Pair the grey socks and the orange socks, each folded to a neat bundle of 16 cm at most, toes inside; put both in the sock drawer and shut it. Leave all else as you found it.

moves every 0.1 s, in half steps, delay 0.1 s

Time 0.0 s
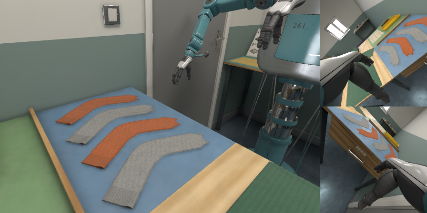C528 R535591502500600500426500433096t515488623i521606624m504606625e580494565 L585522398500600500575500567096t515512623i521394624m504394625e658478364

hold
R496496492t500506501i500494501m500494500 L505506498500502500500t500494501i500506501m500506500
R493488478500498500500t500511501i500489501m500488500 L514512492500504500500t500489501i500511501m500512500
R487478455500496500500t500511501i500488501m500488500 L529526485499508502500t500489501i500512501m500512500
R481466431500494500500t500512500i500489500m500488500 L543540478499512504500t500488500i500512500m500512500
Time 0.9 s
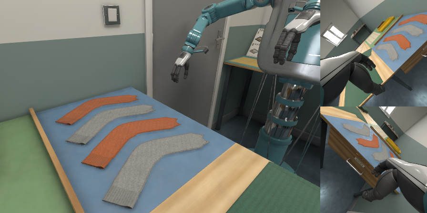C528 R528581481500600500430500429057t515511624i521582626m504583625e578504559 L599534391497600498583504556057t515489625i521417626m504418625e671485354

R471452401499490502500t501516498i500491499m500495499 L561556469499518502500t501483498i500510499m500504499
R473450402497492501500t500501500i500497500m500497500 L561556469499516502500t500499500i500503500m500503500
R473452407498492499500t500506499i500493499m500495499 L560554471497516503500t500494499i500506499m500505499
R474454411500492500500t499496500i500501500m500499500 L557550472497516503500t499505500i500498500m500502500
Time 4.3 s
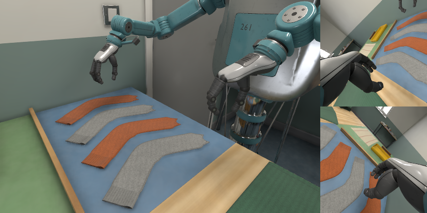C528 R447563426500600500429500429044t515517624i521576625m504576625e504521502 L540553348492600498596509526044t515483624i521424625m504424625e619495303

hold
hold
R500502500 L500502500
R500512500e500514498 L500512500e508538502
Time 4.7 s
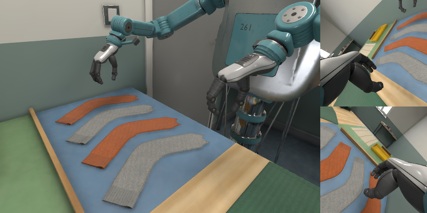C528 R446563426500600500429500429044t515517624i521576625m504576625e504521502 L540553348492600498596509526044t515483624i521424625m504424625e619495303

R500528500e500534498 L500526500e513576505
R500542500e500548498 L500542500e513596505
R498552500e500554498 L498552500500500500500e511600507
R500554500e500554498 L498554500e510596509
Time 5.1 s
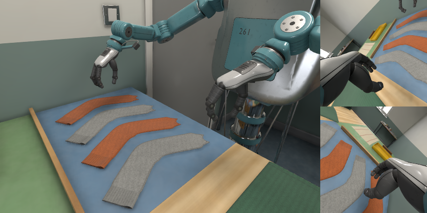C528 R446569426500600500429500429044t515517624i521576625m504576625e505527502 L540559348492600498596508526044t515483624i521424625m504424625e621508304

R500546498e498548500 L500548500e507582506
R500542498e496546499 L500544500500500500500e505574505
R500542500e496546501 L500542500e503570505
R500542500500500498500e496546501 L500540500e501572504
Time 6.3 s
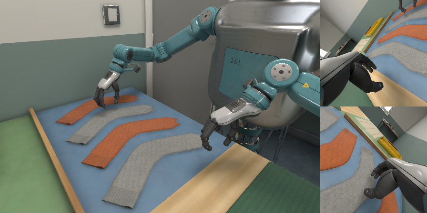C528 R446591426500600500429500429044t515517624i521576625m504576625e503552502 L540581348492600498596508526044t515483624i521424625m504424625e623552309

R500504500
hold
R500504500
R496508499500498500500
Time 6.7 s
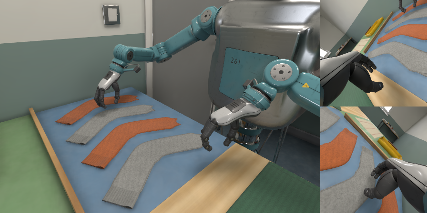C528 R446591426500600500429500429044t515517624i521576625m504576625e503552502 L540581348492600498596508526044t515483624i521424625m504424625e623552309

R496512499
R496512499500498502500
R498512500
R500512500
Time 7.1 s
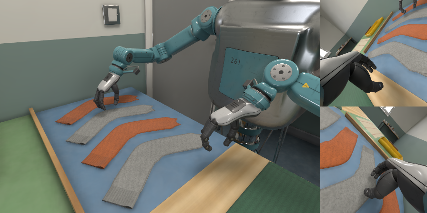C528 R446593425500600500430499428044t515517624i521576625m504576625e503553502 L540581348492600498596508526044t515483624i521424625m504424625e623552309

R500512500
R500512500
R500512500
R500514500
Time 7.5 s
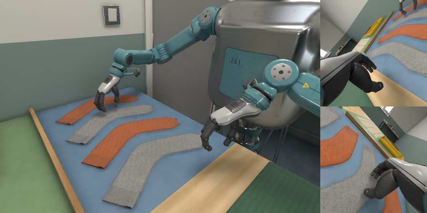C528 R446596425499600500430499428044t515517624i521576625m504576625e504554502 L540581348492600498596508526044t515483624i521424625m504424625e623552309

R500512500
R500512500
R500512500
R500512500
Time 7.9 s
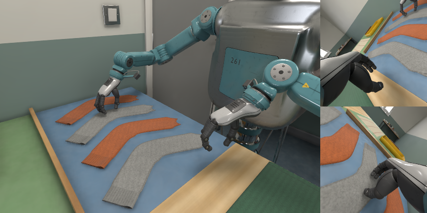C528 R446598425499600500430499428044t515517624i521576625m504576625e504555502 L540581348492600498596508526044t515483624i521424625m504424625e623552309

R500512500
R500512500
R500512500
R500512500
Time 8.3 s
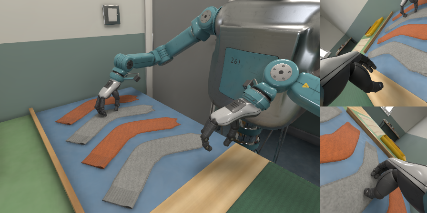C528 R446601425499600500430499428044t515517624i521576625m504576625e505555501 L540581348492600498596508526044t515483624i521424625m504424625e623552309

R500512500
R500500500
Rt500501501
hold
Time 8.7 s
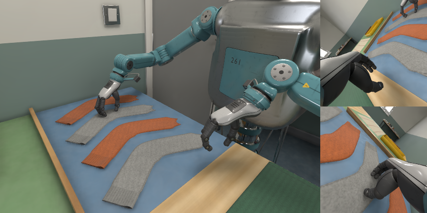C528 R445601425499600500430499428044t515517624i521576625m504576625e505556501 L540581348492600498596508526044t515483624i521424625m504424625e623552309

hold
Ri500501500
hold
R502502500t500506499i500495500m500496500
Ri500495500
R500504500m500496500
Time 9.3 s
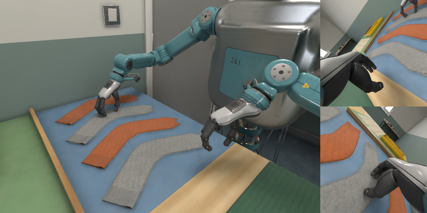C528 R446601425499600500430500428042t515518625i521575625m504575625e505556501 L540581348492600498596508526044t515483624i521424625m504424625e623552309

Rt500504500i500495500m500496500
Rm500496500
Rt500503500i500496500m500496500
Rt500504500i500495500m500496500
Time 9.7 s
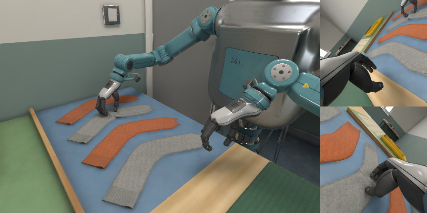C528 R446601425499600500430499428031t515523624i521569625m504570625e505556501 L540581348492600498596508526044t515483624i521424625m504424625e623552309

Rt500504500i500495500m500496500
Rt500504500i500495500m500496500
Rt500504500i500495500m500496500
Rt500504500i500495500m500496500
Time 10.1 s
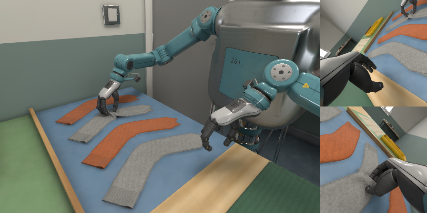C528 R446601425499600500430499428023t515527624i521564625m504565625e505556501 L540581348492600498596508526044t515483624i521424625m504424625e623552309

Rt500504500i500495500m500496500
Rt500505500i500495500m500496500
Rt500505500i500494500m500496501
Rt500505500i500494500m500496501
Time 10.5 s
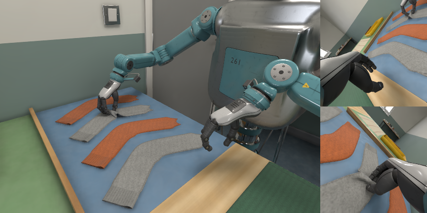C528 R446601425499600500430499428013t515531624i521558626m504560625e505556501 L540581348492600498596508526044t515483624i521424625m504424625e623552309

Rt500505500i500494500m500495500
R500500502t500505500i500493499m500494500
R500494502t500506500i500493498m500494500
R500484500t500506499m500494499
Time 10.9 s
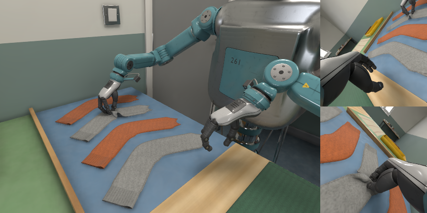C528 R446601425499600500430499428002t515536625i521552626m504554626e505556501 L540581348492600498596508526044t515483624i521424625m504424625e623552309

R500474500t500504499m500494499
R500474500t501509497i499494498m500497498
R500484500t501514496i499491497m500496498
Rt502518494i498489496m500495497
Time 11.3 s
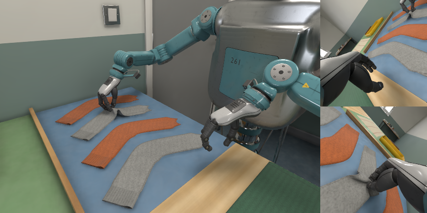C528 R446597426499600500430499428000t515535625i522550626m504551626e504554502 L540581348492600498596508526044t515483624i521424625m504424625e623552309

hold
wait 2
Ri500489496
R498494500
R496484499
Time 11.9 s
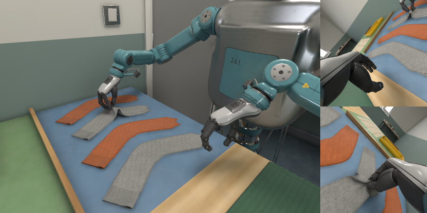C528 R446596426499600500430499428000t515536625i521549625m503550626e504554502 L540581348492600498596508526044t515483624i521424625m504424625e623552309

R494466499t501518494
R494440499498500501500m501496498
R496416499495500505500
R500402500492500508500
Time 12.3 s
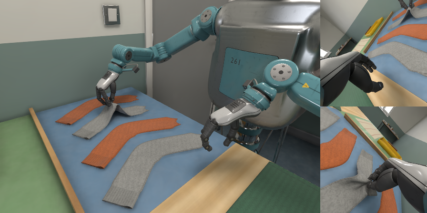C528 R445589425499600499430499428000t515536625i523549625m504549625e502552502 L540581348492600498596508526044t515483624i521424625m504424625e623552309

R500394500489500510500
R502392500489498510500
R507396498489498510500
R516402487489494510500
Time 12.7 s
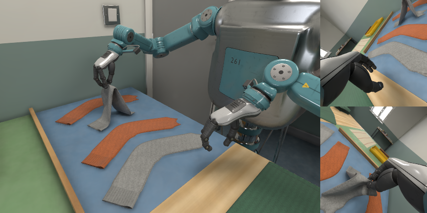C528 R444567425492599492431489428000t515536625i523549625m504549625e500545505 L540581348492600498596508526044t515483624i521424625m504424625e623552309

R527412474490490508500
R544430457490484508500
R558450442490478506500
R570472435493474504500
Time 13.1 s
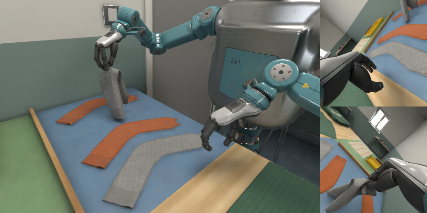C528 R450548419486598484437479425000t515536625i523549625m504549625e497541503 L540581348492600498596508526044t515483624i521424625m504424625e623552309

R577488433495472503500
R579496431498472501500
R577500431498472501500
R573502432496476501500
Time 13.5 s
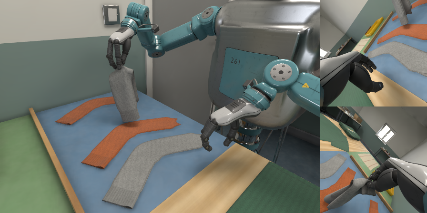C528 R466544405488597478453475415000t515536625i523549625m504549625e494544496 L540581348492600498596508526044t515483624i521424625m504424625e623552309

R566502436498480500500
R557502438498486500500
R546506439500490500500
R540510440500492500500
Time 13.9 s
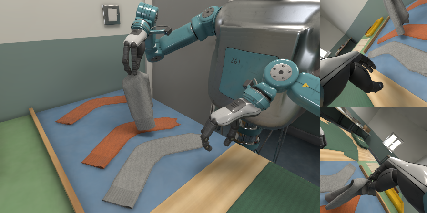C528 R480545391490596475466473410000t515536625i523549625m504549625e493547484 L540581348492600498596508526044t515483624i521424625m504424625e623552309

R530516439498492500500
R515524434
R499536430500496500500
R488546425500496500500
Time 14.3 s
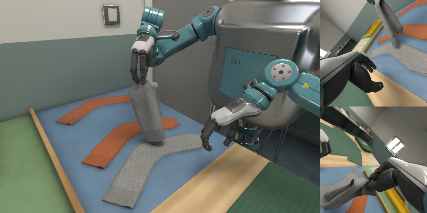C528 R486548378492596474471473408000t515536625i523549625m504549625e493550472 L540581348492600498596508526044t515483624i521424625m504424625e623552309

R482556423500492500500
R482564423500488500500
R480570423498486501500
R480572423498484501500
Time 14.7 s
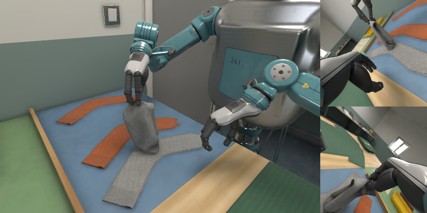C528 R483559362494597474476474406000t515536625i523549625m504549625e495552461 L540581348492600498596508526044t515483624i521424625m504424625e623552309

R480576425500484500500
R481578427500482500500
R482580432498482501500
R483580436495484503500
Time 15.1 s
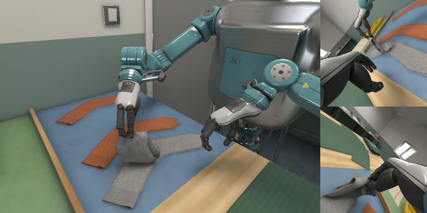C528 R479575346497597474488474404000t515536625i523549625m504549625e499553449 L540581348492600498596508526044t515483624i521424625m504424625e623552309

R484576442493488504500
R487570453487494509500
R492560467484498513500
R493548478484502513500
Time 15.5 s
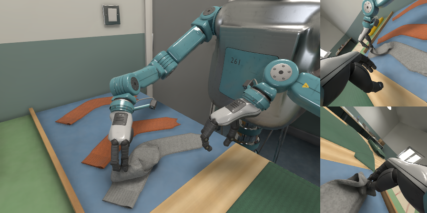C528 R476591333496595469498469405000t515536625i523549625m504549625e505552436 L540581348492600498596508526044t515483624i521424625m504424625e623552309

R496534483487504509500t502515495i497492497m500498498
R497518487490504506500t501503498i499506501m500509500
R499506489t501487500i500518502m500516501 L499502506
R499500489t501481499i500525500m500520500 L498506518502502499500
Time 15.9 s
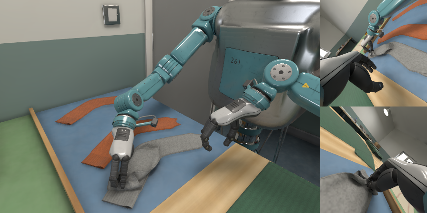C528 R475598329490591461499461408000t514537625i521550625m504552625e509555433 L540581348492600498596508526044t515483624i521424625m504424625e623552309

R501496490t501479500i499521500m500515500 L495514536
R500498494t500483499i499513498m500512500 L494522558505504497500
R500496494t501487499 L489526576507506496500
R500488494t501490499 L489528584507508496500
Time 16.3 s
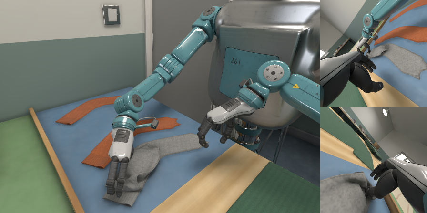C528 R475598327489591460499460408039t515519624i521575626m504573625e510554431 L539584355493600500597506525044t515483624i521424625m504424625e618556312

R500476494t501493500 L489530584507508496500
R501456496 L490530582507508496500
R500450498t500504501 L490524572507506496500e466524537
R500458500t499507501 L493518552505504497500e475514527
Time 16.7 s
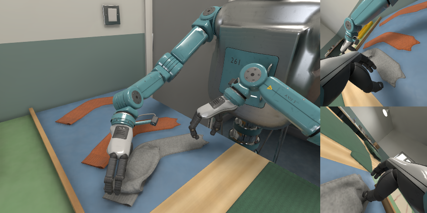C528 R475592325489591460499460408051t516510623i521576625m504576625e509552431 L537590373497600506598502519044t515483624i521424625m504424625e609564322

R500472500 L497510530
L499506512502502500500
Rt500502500
hold
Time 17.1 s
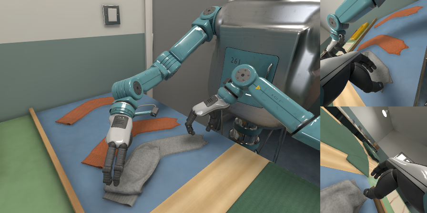C528 R475586326489591460499460408045t515516624i521576625m504576625e507551432 L536593381498600508599500517044t515483624i521424625m504424625e606566326

hold
R495500513500502500500 L505516505
R489500528502506499500 L508532508
R480502548503510497500 L508538508
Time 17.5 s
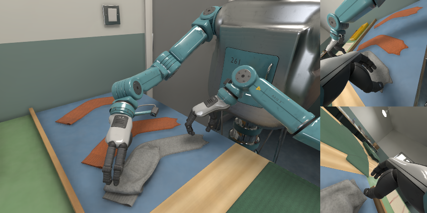C528 R475586326489591460498460408044t515517624i521576625m504576625e507552433 L536594381498600509599500517044t515483624i521424625m504424625e606566326

R473502565503514495500 L507534506t500497500i500502500m500502500
R468504579505516495500 L505524503t500495500i500505500m500504500
R467504582508518494500 L502514500m500504500
R465504582508518494500 Lt500496500i500505500m500504500
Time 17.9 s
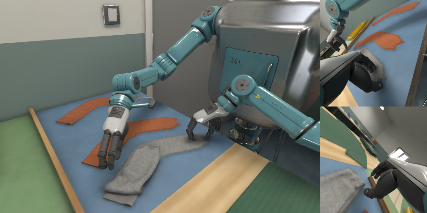C528 R470587339488593464488463408044t515517624i521576625m504576625e503556445 L538601382498600509599500517040t515480624i521426625m504426625e610569327

R465504582506518493500 Li500505500m500504500
R464504584506518493500 Lt500497500m500504500
R464504584505518495500 Li500505500m500504501
R464502584507518496500 Lt500497501i500505500m500503501
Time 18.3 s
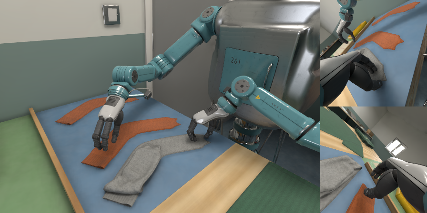C528 R462587357488595470474468409044t515517624i521576625m504576625e501560459 L538601382498600509599501517030t515477624i521432625m504431624e610569328

R467504582508518494500e491496562 Lt500497501i500505500m500504501
R465504582506518493500 Lt500496500i500505500m500504500
R465504582506518493500 Lt500494500i500505500m500504500
R465502582506518493500 Lt500494500i500505500m500504501
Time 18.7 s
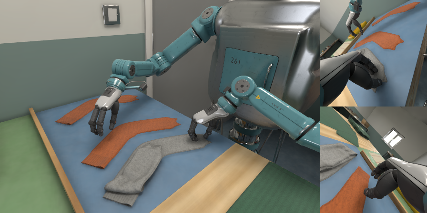C528 R455588375488596476461473412044t515517624i521576625m504576625e500560472 L538601382498600509599501517022t515473625i521437625m504436625e610569327

R467502582508518494500 Lt500495500i500506500m500504501
R464504584507518496500 Lt500495500i500506500m500504501
R464504584505518495500 Lt500495500i500506500m500505500
R464504584506518493500 Lt500495500i500506500m500505500
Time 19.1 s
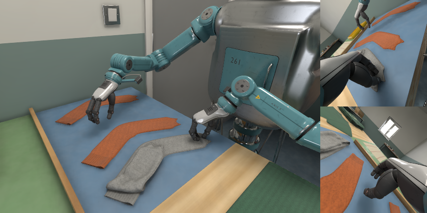C528 R448589393489598482449479417044t515517624i521576625m504576625e500558484 L538601382498600509599501517009t515467625i521444626m504441625e610569327

R465502582508518494500 L500504500t500494500i500507499m500505500
R465504582508518494500 L498498500t500494499i500507498m500504500
R464504584505518495500 L496488499t500493499m500504500
R464504584505518495500 L492478498t500492499m500504500
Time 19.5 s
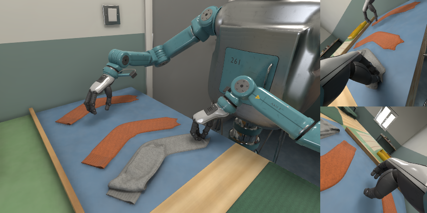C528 R440589411492599488437485424044t515517624i521576625m504576625e501554494 L538601382498600509599500517000t515462625i522449626m505447625e610569328

R464504584508518494500 L490474498t500497499i499501499m500505500
R464504584508518494500 L492480498t500497499i499501500m500501500
R464502584505518495500 Lt501491497i499504498m500502498
R465504582505518495500 Lt501486495i499508497m500502497
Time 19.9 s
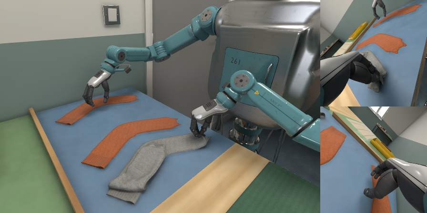C528 R433590429494600493427491432044t515517624i521576625m504576625e501550502 L536596382498600509599500517000t515461625i521450625m504450626e607568327

R465502582508518494500 Lt502483494i499510496m500504497
R465504580508518494500 Lm500505498
R469504575505516495500 Lt502485495
R478502556503512497500
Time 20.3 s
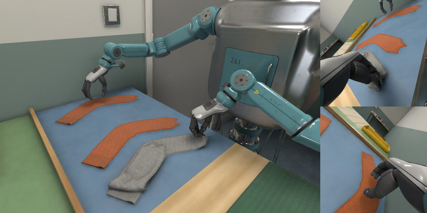C528 R426591447498600498419497442044t515517624i521576625m504576625e502546507 L536596382498600509599500517000t514459625i521451625m504448625e607568327

R484502537502508499500
R491500518502504499500
hold
hold
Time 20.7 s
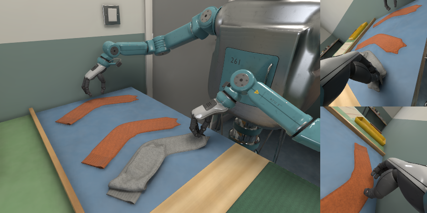C528 R422591456500600500415500447044t515517624i521576625m504576625e502544509 L536596382498600509599500517000t514459625i521451625m504449626e607568327

hold
L494486499499496498500
L487470495499494498500e469488500
L473450491496488499500
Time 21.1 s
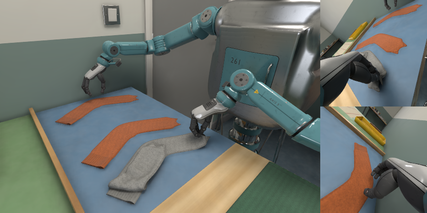C528 R422591456500600500415500447044t515517624i521576625m504576625e502544509 L536595382499600508598500518000t514459625i521451625m504449626e606568328

L462436488496482501500
L450432487493476502500
L444438484490472506500
L438444482487468509500
